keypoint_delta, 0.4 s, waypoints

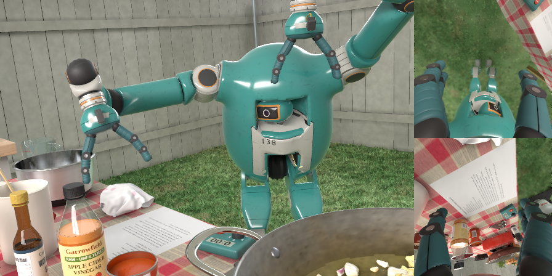R -232 244 936, 29 93 -25, 91 -19 37, 126, tips 0 -75 146, 12 74 147, -12 74 147. L 234 77 1016, 0 100 0, -100 0 6, 126, tips 0 75 145, 12 -74 147, -12 -74 147. Camera 401, -2 20 98, 100 9 0

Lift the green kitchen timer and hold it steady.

R607567425539482454487509544t500500500i500500500m500500500 L501502500499500501499500501
